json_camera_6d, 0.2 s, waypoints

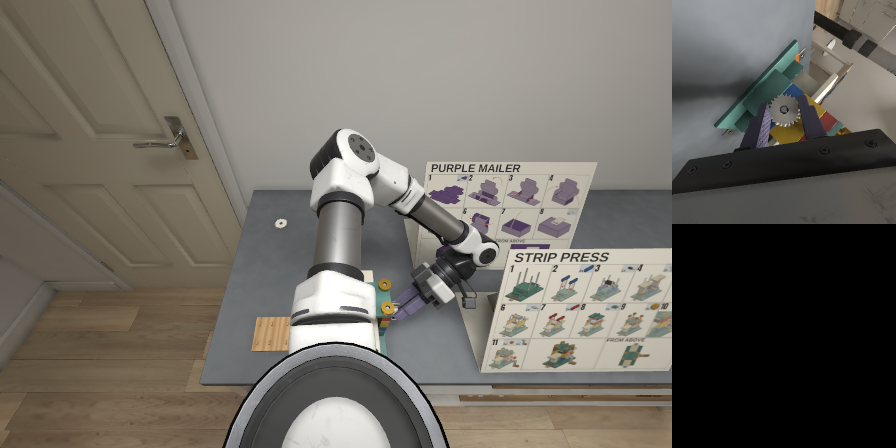R 143 198 623, -74 65 16, 0 24 -97, 36. Base. Head 0 50. Camera 676, 0 -64 -77
{"arm": {"position": [0.143, 0.198, 0.623], "rotation": [0.673, 0.719, 0.173, -0.002, 0.235, -0.972], "gripper": 0.036}, "base": [0.000, 0.000, 0.000], "head": [0.001, 0.874]}

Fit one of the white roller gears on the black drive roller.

{"arm": {"position": [0.137, 0.198, 0.622], "rotation": [0.671, 0.720, 0.173, -0.001, 0.235, -0.972], "gripper": 0.000}, "base": [0.000, 0.000, 0.000], "head": [0.001, 0.873]}
